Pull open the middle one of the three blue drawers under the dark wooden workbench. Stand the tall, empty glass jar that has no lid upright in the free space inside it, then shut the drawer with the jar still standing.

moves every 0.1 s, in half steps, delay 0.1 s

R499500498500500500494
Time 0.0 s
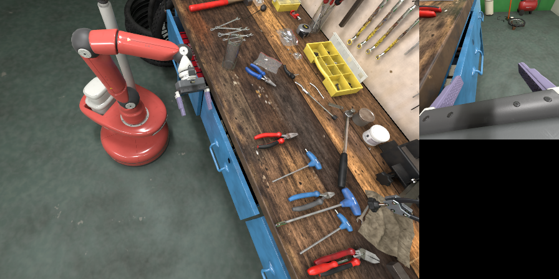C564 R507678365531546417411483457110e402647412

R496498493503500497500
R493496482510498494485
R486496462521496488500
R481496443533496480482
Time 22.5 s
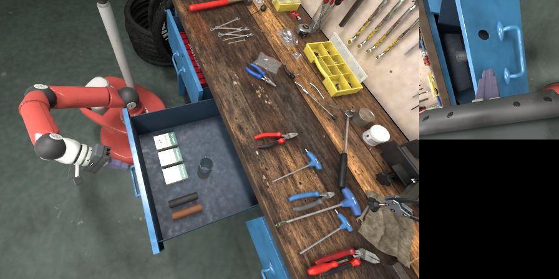C564 R446691309579561498441576474000e352688375

R503506503
hold
hold
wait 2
R504498502
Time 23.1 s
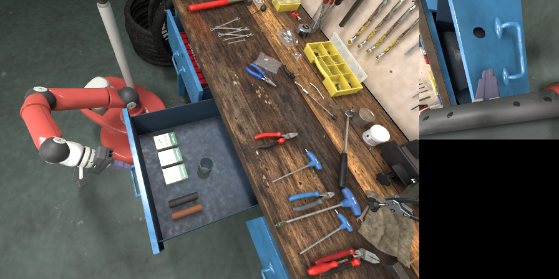C564 R447694310580560500442577474000e351690375

R504500502
R504500502
hold
hold
R511498504
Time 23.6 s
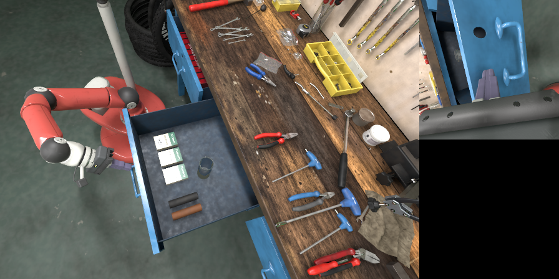C564 R447694310580560500442577474000e351690375

R521498509
R532500513
R538500515
R562500524
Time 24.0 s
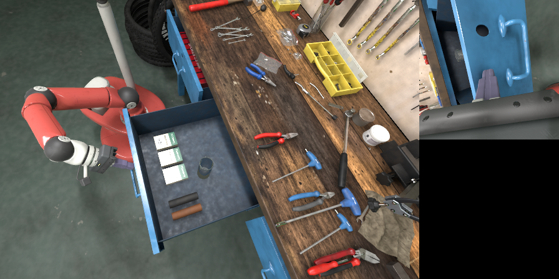C564 R450694311580560499442577475000e352688375

R592500535
R621500544
R632500548e551462483
R636500550e558458485
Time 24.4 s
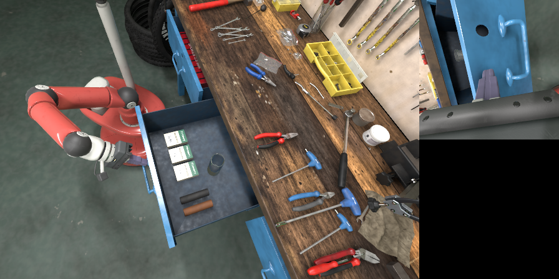C564 R467694317579561500441577474000e359682373

R633500550
R629500548
R628500547
R629500548
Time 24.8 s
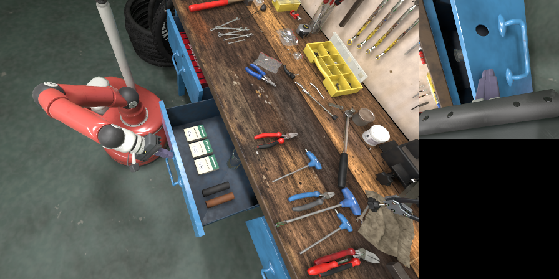C564 R487694325579561500441577474000e368676371

R633500550
R633500550
R632500548
R627500545
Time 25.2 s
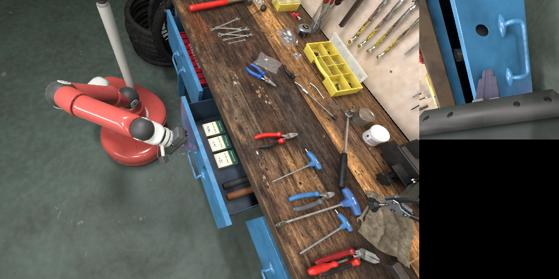C564 R513694334579561500441577474000e388667368

R620500543
R602500537
R581500528
R559498521e545490504
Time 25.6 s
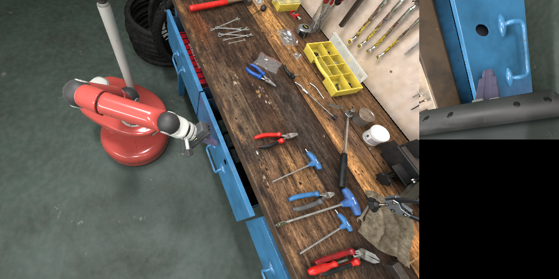C564 R531694341579561500441577474000e403664367

R548498517e535492504
R541498515e528494502
R537500513e526496499
R536500512e523498499
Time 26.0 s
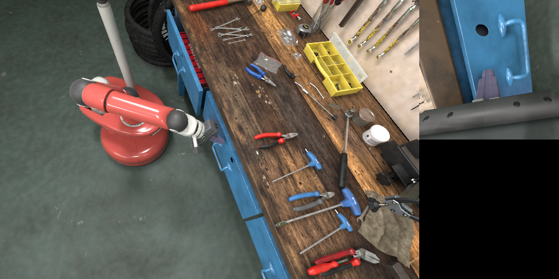C564 R536694342579561500441576474000e406663368

R533500511e523500499
R532500510e518500500
Re517500499
R531500508
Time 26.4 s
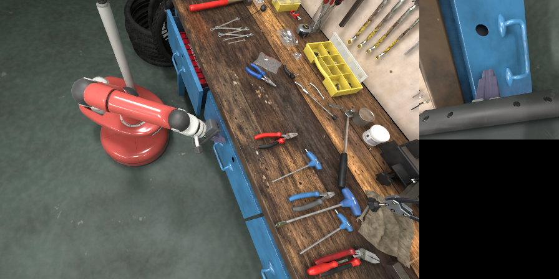C564 R537694343579562500440576474000e408662368

R532500510
R529500510
R521500509
R505498503500500494510
R479498497
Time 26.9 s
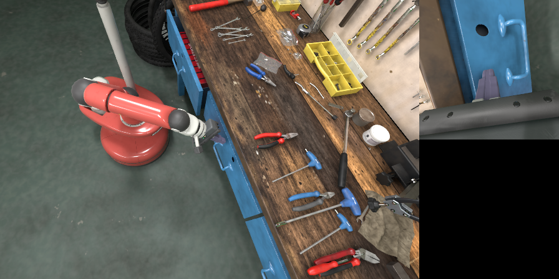C564 R537694343579562500441576474000e408662368

R448494488500500497540
R421486478500502497538
R405484468500502497540
R409482469500500500540
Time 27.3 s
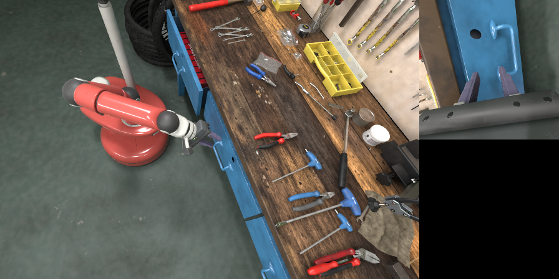C564 R525693339580560500442577474046e399664368

R424480475500500500540
R446484483500500500540
R467490491500500500528e480504507
Re494498505
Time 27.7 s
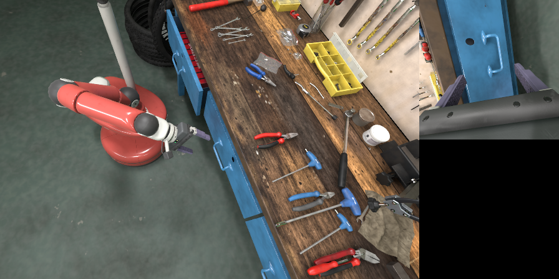C564 R511689334580560500442578474103e386667369

R498498501
hold
hold
R500498503
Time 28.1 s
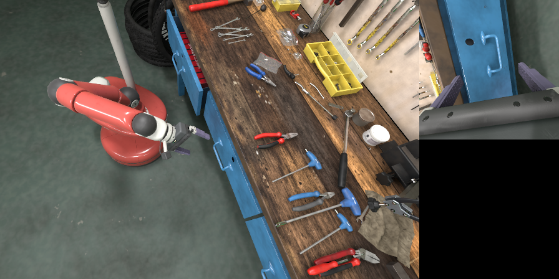C564 R510689334580560500442577474110e385667370

hold
hold
hold
hold
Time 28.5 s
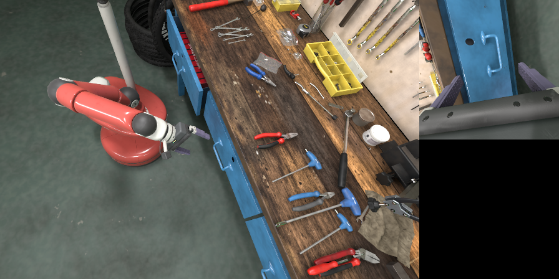C564 R510689334580560500442577474110e385667370

hold
hold
hold
hold
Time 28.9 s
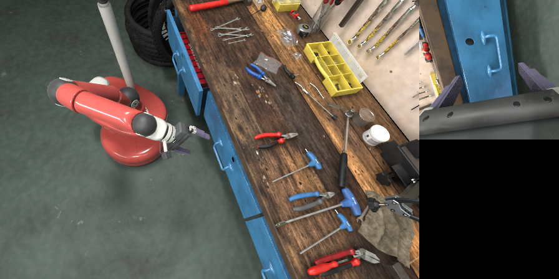C564 R510689334580560500442577474110e385667370

done
